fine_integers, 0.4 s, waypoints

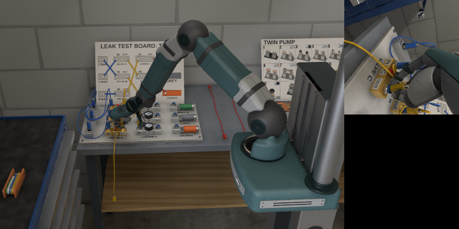R 519 -441 866, -6 -52 -85, 99 -15 2, 0, tips 11 39 123, 27 54 126, 3 46 122. Base. Camera 408 1036 1797, -6 -85 -52, -100 6 0
51929,-44071,86593,20642,17684,-5626,0,1075,3859,12284,2695,5446,12625,296,4566,12199,0,0,0

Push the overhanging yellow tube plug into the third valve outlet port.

52105,-44212,86384,20650,17682,-5623,0,1864,6331,11212,2022,3771,11922,530,3880,11773,-6,0,-5
